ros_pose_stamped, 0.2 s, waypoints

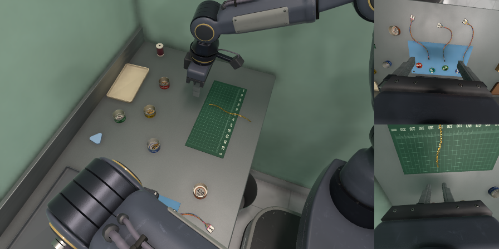R 557 -254 54, 7 0 -100, -4 100 0, 28. L 507 189 153, 0 0 -100, 0 100 0, 110. Camera 402 225 622, 20 -51 -83, -93 -37 0
right_pose: {position: {x: 0.5571, y: -0.2540, z: 0.0536}, orientation: {x: -0.019, y: 0.999, z: 0.000, w: 0.034}}
right_gripper: {position: 0.0278}
left_pose: {position: {x: 0.5066, y: 0.1885, z: 0.1530}, orientation: {x: 0.000, y: -1.000, z: 0.000, w: 0.001}}
left_gripper: {position: 0.1100}

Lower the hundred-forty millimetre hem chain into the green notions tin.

right_pose: {position: {x: 0.5283, y: -0.2494, z: 0.0448}, orientation: {x: -0.038, y: 0.999, z: 0.002, w: 0.008}}
left_pose: {position: {x: 0.5065, y: 0.1885, z: 0.1531}, orientation: {x: 0.000, y: -1.000, z: 0.000, w: 0.000}}
